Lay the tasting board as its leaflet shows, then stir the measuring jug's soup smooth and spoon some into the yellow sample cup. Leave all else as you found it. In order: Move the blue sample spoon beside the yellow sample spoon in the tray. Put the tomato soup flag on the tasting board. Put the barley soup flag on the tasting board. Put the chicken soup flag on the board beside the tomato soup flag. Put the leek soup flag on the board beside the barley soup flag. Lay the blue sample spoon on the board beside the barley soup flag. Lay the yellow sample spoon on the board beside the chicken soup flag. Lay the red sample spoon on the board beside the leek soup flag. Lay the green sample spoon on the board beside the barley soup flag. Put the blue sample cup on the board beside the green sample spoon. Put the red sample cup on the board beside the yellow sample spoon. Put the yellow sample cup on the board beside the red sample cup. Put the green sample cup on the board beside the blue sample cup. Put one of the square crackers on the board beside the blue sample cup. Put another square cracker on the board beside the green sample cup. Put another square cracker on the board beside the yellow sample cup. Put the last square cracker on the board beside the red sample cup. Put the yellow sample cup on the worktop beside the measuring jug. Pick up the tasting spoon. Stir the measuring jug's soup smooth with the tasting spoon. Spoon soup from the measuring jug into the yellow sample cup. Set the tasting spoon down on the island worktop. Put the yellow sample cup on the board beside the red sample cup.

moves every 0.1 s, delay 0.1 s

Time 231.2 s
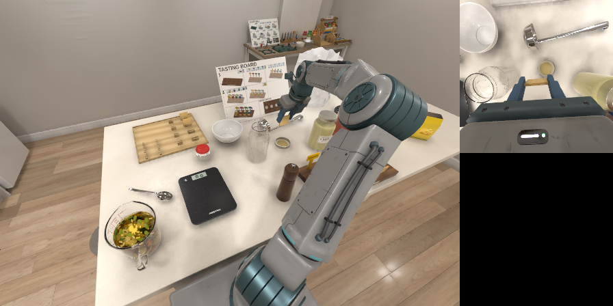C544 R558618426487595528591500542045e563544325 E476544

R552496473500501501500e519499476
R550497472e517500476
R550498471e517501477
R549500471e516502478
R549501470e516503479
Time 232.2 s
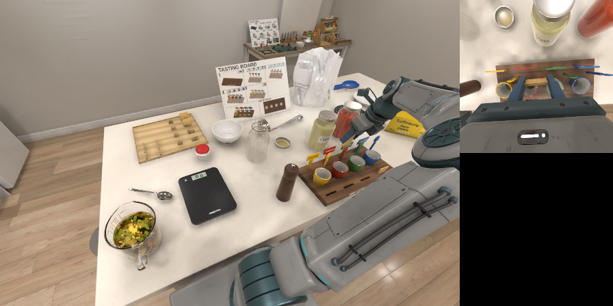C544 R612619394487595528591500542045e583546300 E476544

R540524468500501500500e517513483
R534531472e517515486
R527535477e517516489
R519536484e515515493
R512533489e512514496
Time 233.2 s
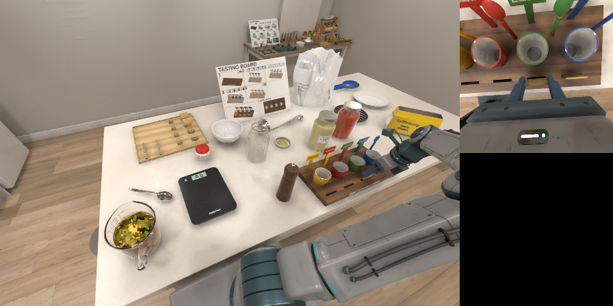C544 R634645377487595528591500541045e597559290 E476544

hold
R499500500
R499501500500500499500
R498501500
R498503500
R500504500
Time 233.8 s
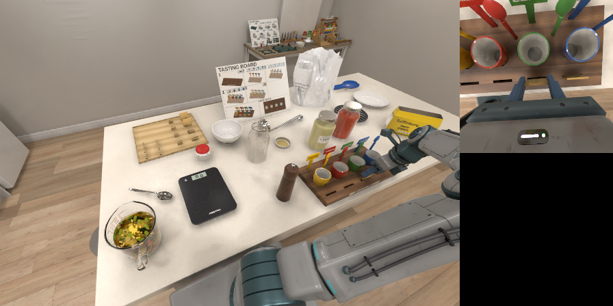C544 R633645377488595528591500541045e596559290 E476544

R501505500
R500505500
R500506500
R500500500
hold
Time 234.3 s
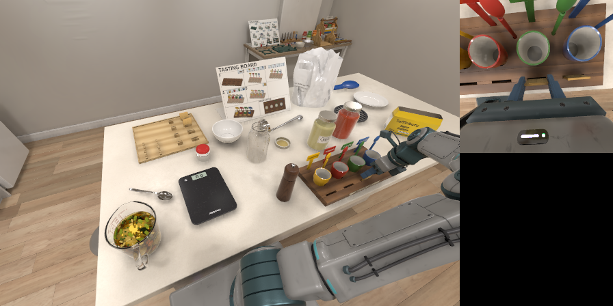C544 R634647377488595529591500541045e597559291 E476544

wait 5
R500501501
R500502501
hold
R500503500
R500503500500501500500
hold
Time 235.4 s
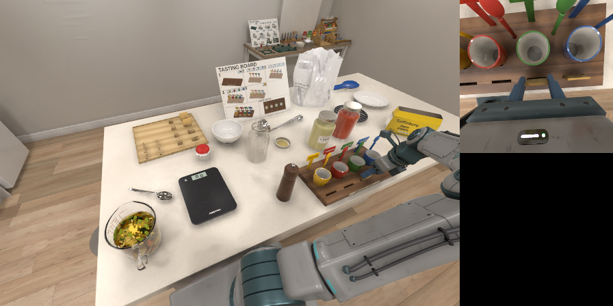C544 R634647377488595529591500541045e597559291 E476544

hold
R499502500
hold
R499503501
hold
R500502502
R501503501
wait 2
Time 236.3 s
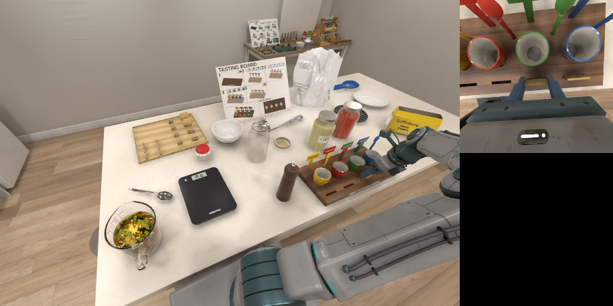C544 R634647377488595528592500540045e597559291 E476544

R499500499
R499501500
R500502500
R500503500
R500503500
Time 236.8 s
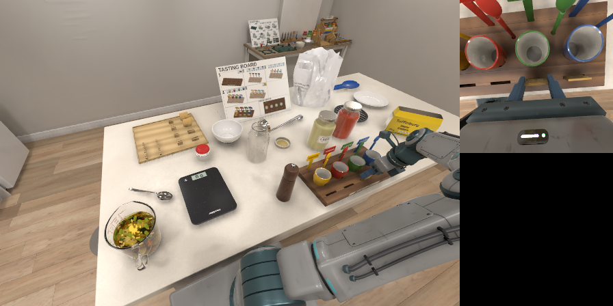C544 R634648377488595528592500540045e597560291 E476544

R500502500
R500502500
R500503500
R500503500
R500503500
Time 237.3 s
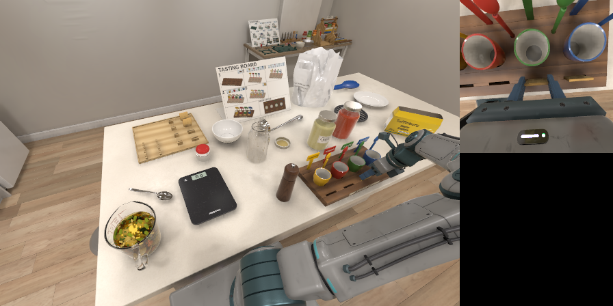C544 R634650377488595528592500540045e597560291 E476544

R499503500
R499503500
R500502500
R500502500
R500502500
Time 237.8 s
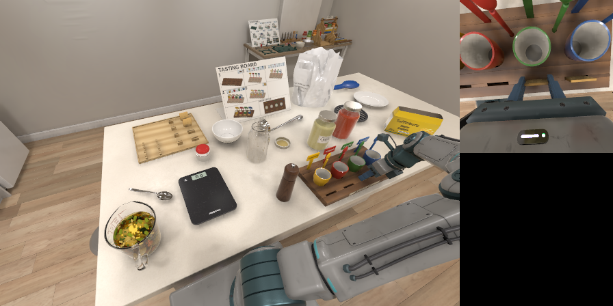C544 R634651377488595528592500540045e598561292 E476544

R500503500
R500504500
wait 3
R500503500
R500502500499499501500
hold
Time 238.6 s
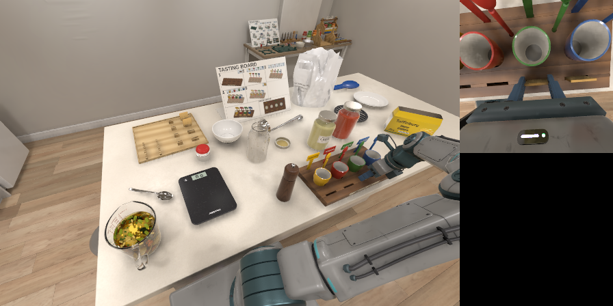C544 R634651377488595529592500540045e598561292 E476544

R500500500500501500500
hold
hold
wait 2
R500500500500500500513
hold
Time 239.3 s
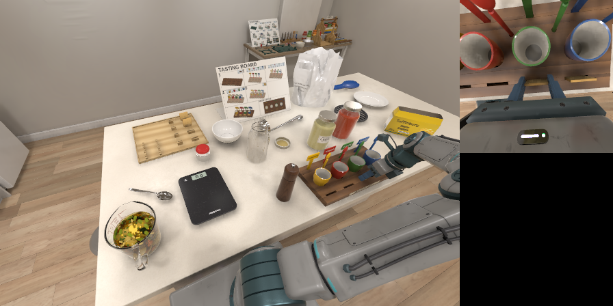C544 R634651377488595528592500540045e598561292 E476544

hold
hold
R500497500
R500492500
R500485501
R499478501
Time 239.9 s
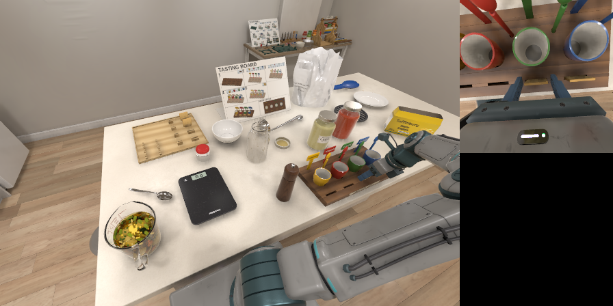C544 R634650377488595528592500540058e597560292 E476544

R496473504
R491468509
R483467516501499500504
R475468524
R467472530502500501500
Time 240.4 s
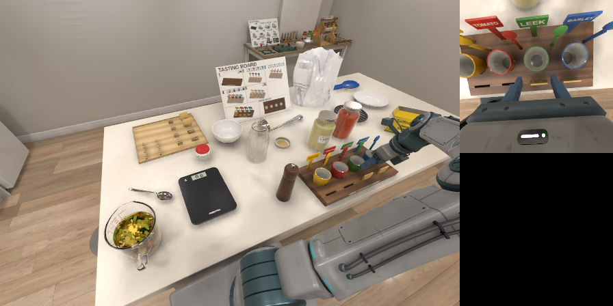C544 R628633382488595529592499540058e590552294 E476544

R461478534e487490513
R458484535502500501500
R455489536503500501500
R453492537503500501500
R453495535502500502500
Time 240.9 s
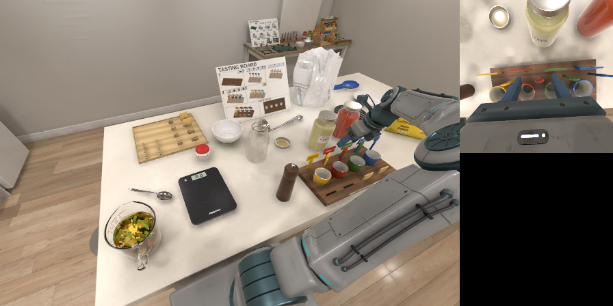C544 R608624399486594532592499540062e584548301 E476544

R453497534502500502500
R452498533503500501500
R451499533503499501500
R451500532502499501500
R451501531502500501500e486501522
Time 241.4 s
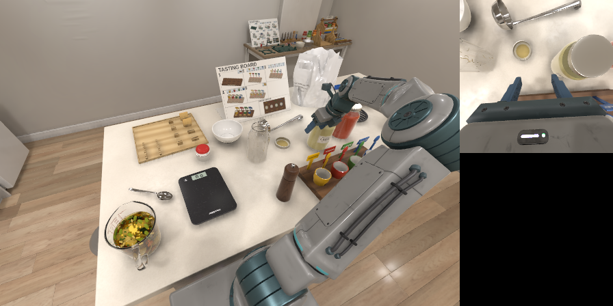C544 R582622417484592536591500541062e576546312 E476544

R449501530503500501500e486502522
R448502529503500501500
R449503529502500501500
R448504528502499501500
R448504527503499501500
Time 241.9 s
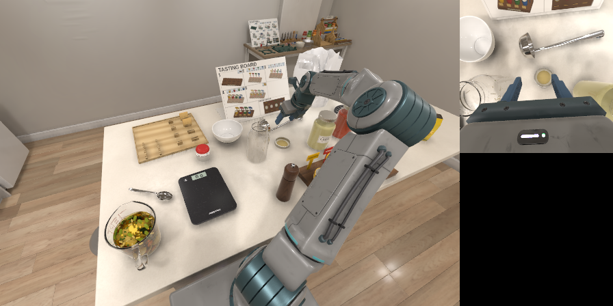C544 R554623433482590540591501541062e567546325 E476544

R448504525503500501500
R448504525503500501500
R447505524
R446506524503500501500
R446507522
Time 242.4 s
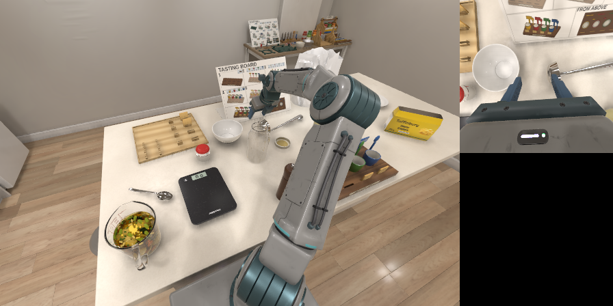C544 R525625447480588543591501541062e553550339 E476544

R446506521503499501500e473512522
R445506521503499501500e473514522
R446507520503500501500
R445508518503500501500
R444508517
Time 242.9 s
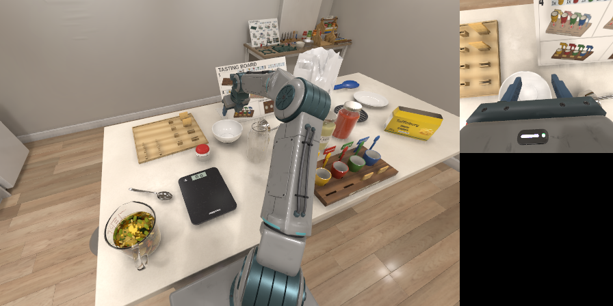C544 R492630459477585547591500542062e534558353 E476544

R444507517503500501500
R444509516503499501500
R445510514503499501500
R445511513
R447511511502500501500
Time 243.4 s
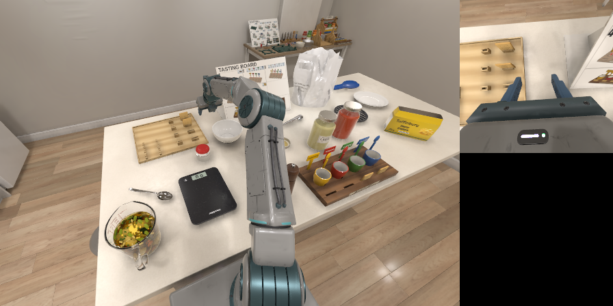C544 R465634467476583550590500543062e517567360 E476544

R452512509
R461512506
R472511504501500500500
R483507503
hold
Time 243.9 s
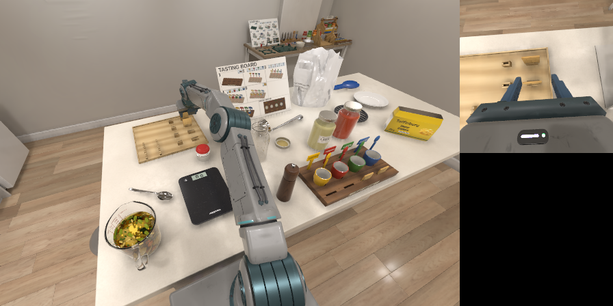C544 R442641471475582552590500543062e499582364 E476544

hold
hold
R500500500
hold
hold
R500500500
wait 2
R499503499
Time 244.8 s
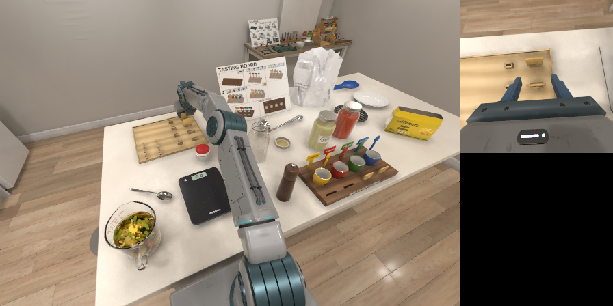C544 R440641471475582552590500543062e497583364 E476544

R499505498
R500508497
R500511498
R500513499
R500514499
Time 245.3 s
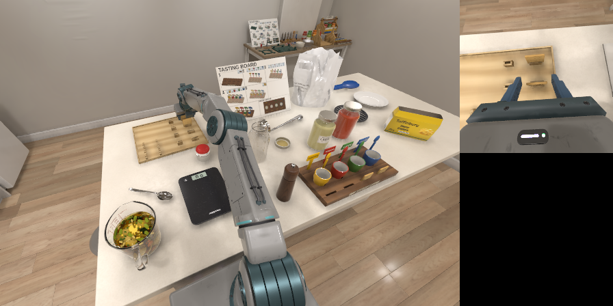C544 R440645471475582552590500543062e497583364 E476544

R500512499
R500509500
hold
R500501500500500499493
hold
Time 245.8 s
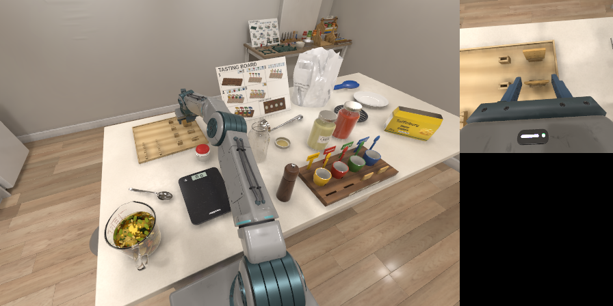C544 R439651470475582552590500543062e497585365 E476544

R500500500500500500493
hold
R500500500500500500493
hold
R500499500
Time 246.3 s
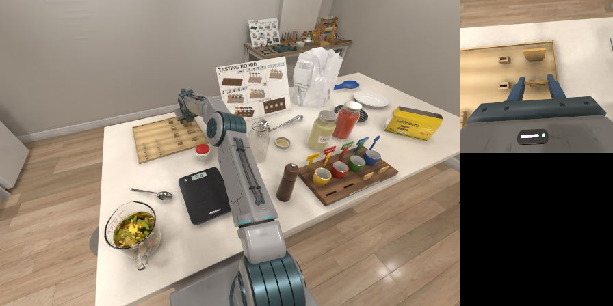C544 R439651470475582552590500543046e496585365 E476544

R501494500500500500493
R501489500
R501482499
R502475498
R505467495
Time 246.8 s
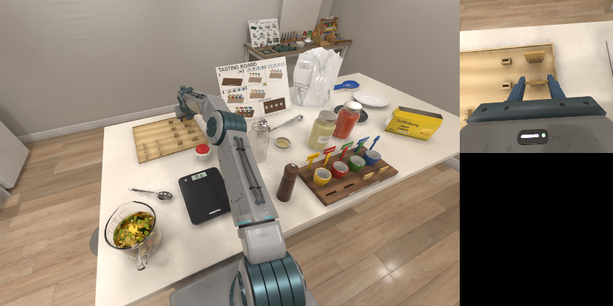C544 R440646470476582552590500543045e497583364 E476544

R510461492e514475493
R518458487
R525458483
R531460477
R536465473
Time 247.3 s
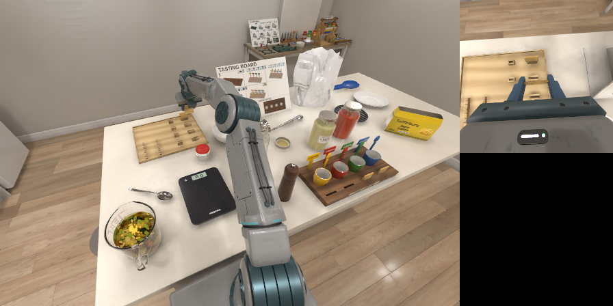C544 R447625465475582552590500543045e505567358 E476544

R540471471499501501500
R542476469
R544481468
R545484467
R546487466
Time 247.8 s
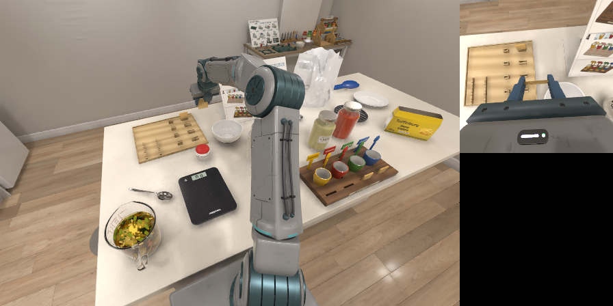C544 R469610449475581553591500542045e523545342 E476544

R546489466
R546491466e527480462
R546492466e525482461
R547494466e521484460
R547495466e518486460
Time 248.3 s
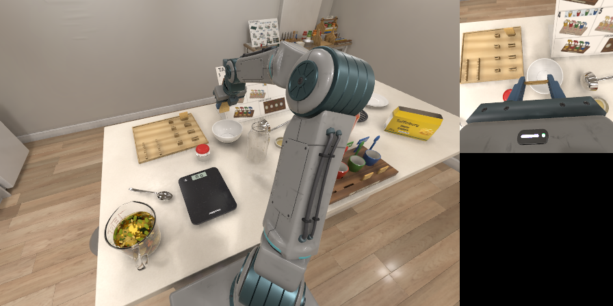C544 R494604431476582553591500542045e537531321 E476544

R547497466e515488461
R547498466500501500500e513490461
R547500466e511492462
R548501465
R548502466
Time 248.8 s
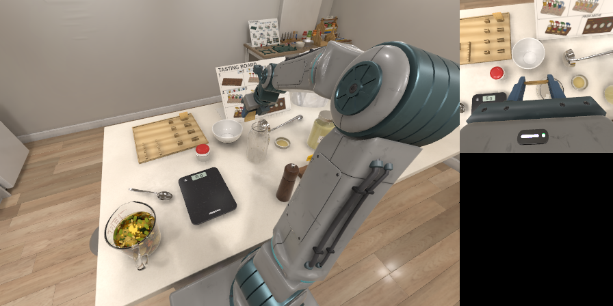C544 R519603412477582553591499541045e545525299 E476544

R547503466
R547505466
R547506466
R547508466
R546511466
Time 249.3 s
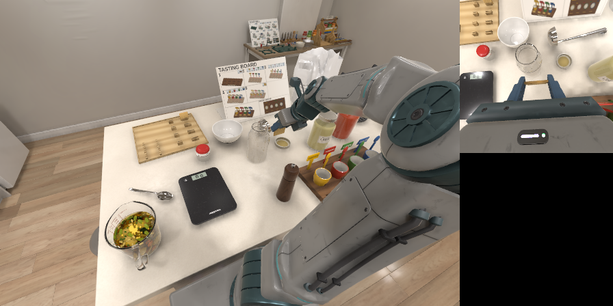C544 R545605394477582553591499541045e551524282 E476544

R545513467
R545515467
R544519467499501500500
R543523468
R540528471
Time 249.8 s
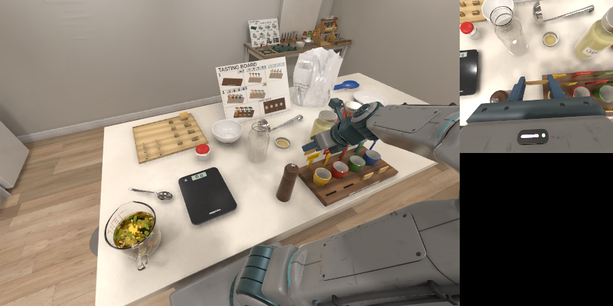C544 R570613376477582553591500541045e563530267 E476544

R537532473
R532537477
R526540480
R519539486
R512535491
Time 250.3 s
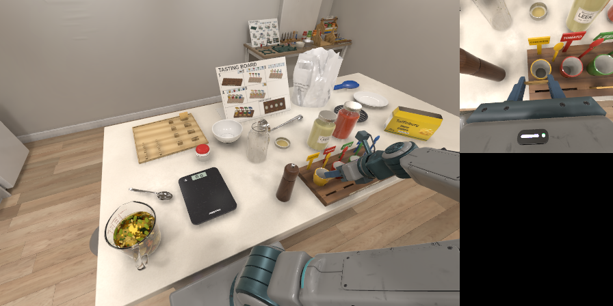C544 R589631362477582553591500541045e577540259 E476544

R506527495
R503518497
R501509499
hold
R500500500
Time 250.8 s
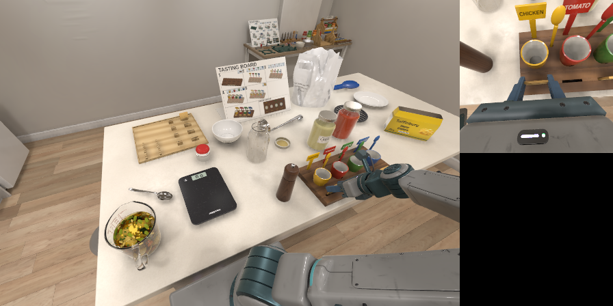C544 R593644360477582553591500541045e584546259 E476544

hold
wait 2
R500500500
R500500500501500501500
R501501500502500501500
R501501500502500501500
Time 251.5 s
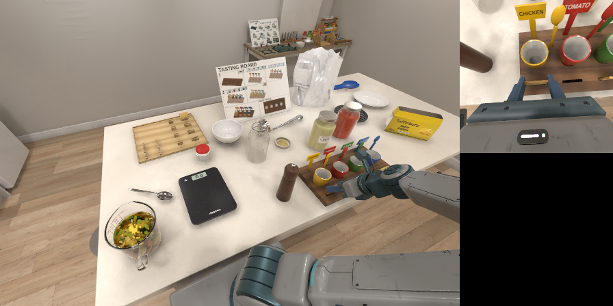C544 R593644360476581553591500541045e585547259 E476544

R500502500
R500504500
R500505500
R500505500
R500505500
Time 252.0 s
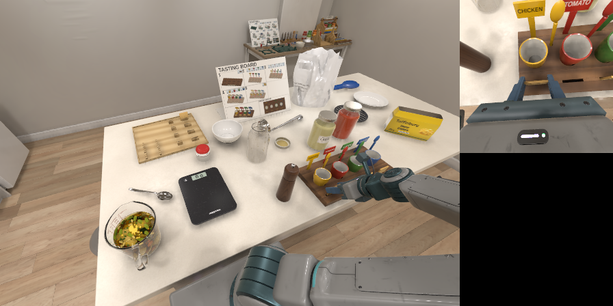C544 R593646360476580554591500541045e586549258 E476544

R500505500
R500505500
R499506500
R499506500
R500505499
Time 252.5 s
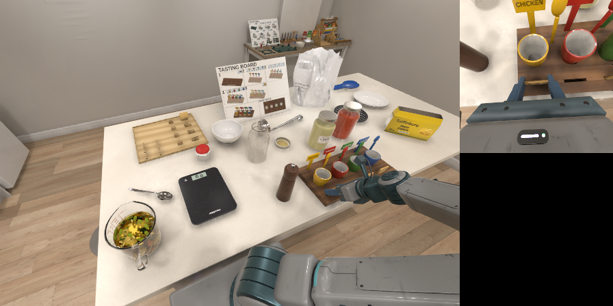C544 R593649360476580554591500541045e588550259 E476544

R501503499
R500502500
hold
hold
R500500500500500500513
hold
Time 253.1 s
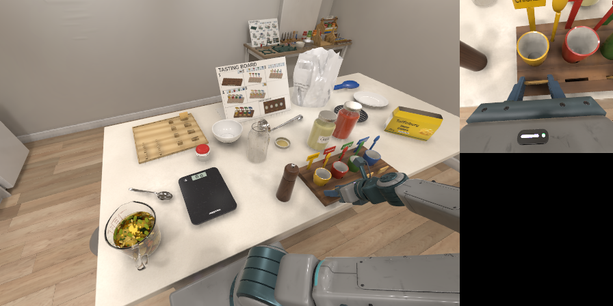C544 R593650360476580554591500541045e589551259 E476544

hold
hold
R500499500
R500494500
R500487500
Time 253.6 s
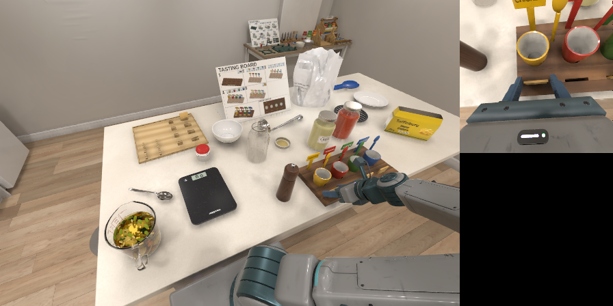C544 R593650360476580554591500541058e589551259 E476544

R500480500
R499474501
R495468503
R491462507501500501504
R485459513
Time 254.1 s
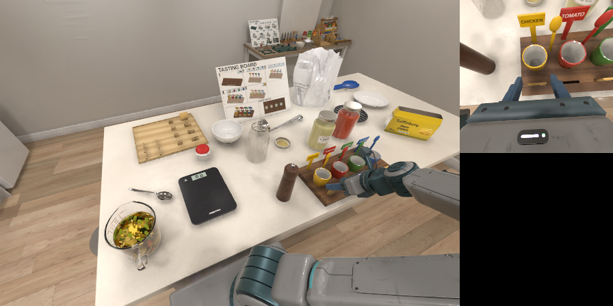C544 R592639360476580554591500541058e582545257 E476544

R478459519502500501500
R469463525
R463469529502499501500
R459476533503499501500
R458481534
